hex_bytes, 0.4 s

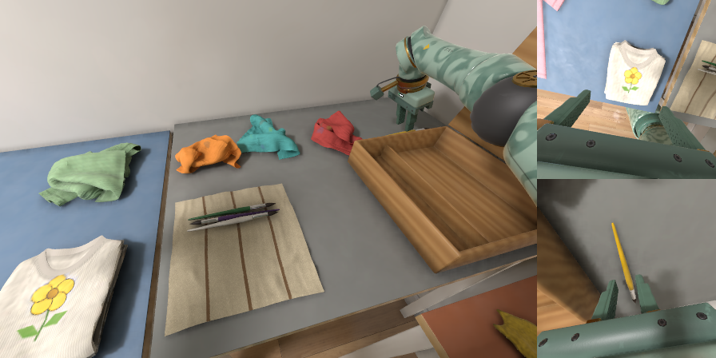R 407 339 562, 34 94 8, -23 0 97, 29. L -359 178 93, 0 100 0, 97 0 25, 110. Base. Head -14 46. Camera 383, 0 72 70, 100 0 0

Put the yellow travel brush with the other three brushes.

80280482A800800800BC4800800800800800800000800800800800800
